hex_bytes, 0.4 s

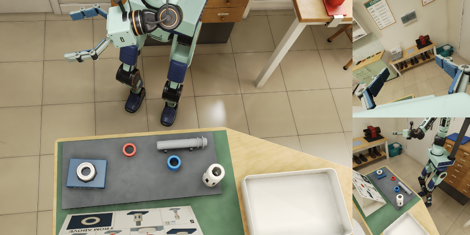R -211 787 555, -95 29 -8, -5 13 99, 138. Camera 1216, 9 92 39, 99 -10 0

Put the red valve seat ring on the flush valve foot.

77A7D47F284A7DC7D84A3
